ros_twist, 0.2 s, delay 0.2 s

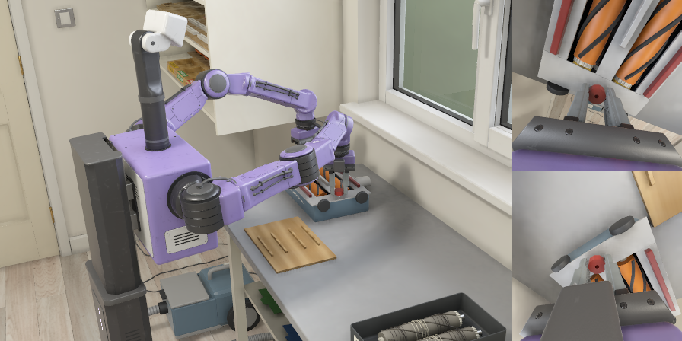R 611 27 85, 0 0 -100, -87 50 0, 29. L 644 280 86, 0 0 -100, -99 -14 0, 29. Base. Camera -384 -1545 964, 38 84 -40, 90 -44 -6

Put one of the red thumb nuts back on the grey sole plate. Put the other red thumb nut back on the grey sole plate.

right_twist: {linear: {x: -0.003, y: -0.001, z: -0.002}, angular: {x: 0.00, y: 0.00, z: 0.00}}
right_gripper: {position: 0.023}
left_twist: {linear: {x: 0.000, y: 0.000, z: 0.000}, angular: {x: 0.00, y: 0.00, z: 0.00}}
left_gripper: {position: 0.023}
cmd_vel: {linear: {x: 0.000, y: 0.000}, angular: {z: 0.00}}
